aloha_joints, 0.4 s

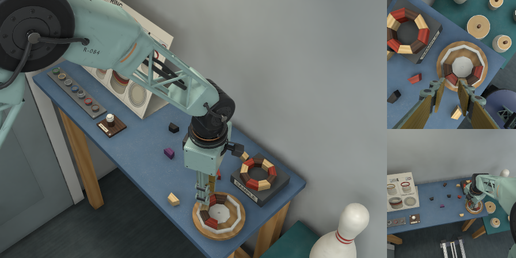R joints 8 35 108 0 37 56, 755 -105 68, 1 0 -100, -90 -44 0, 34. Torso joints 120. Base. Camera 279 -566 1069, 45 49 -75, 74 -68 0
[0.142, 0.612, 1.881, -0.004, 0.641, 0.981, 0.19, 0.120, 0.000, 0.000, 0.000]

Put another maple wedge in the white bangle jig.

[0.088, 0.565, 1.989, -0.008, 0.592, 1.312, 0.19, 0.120, 0.000, 0.000, 0.000]
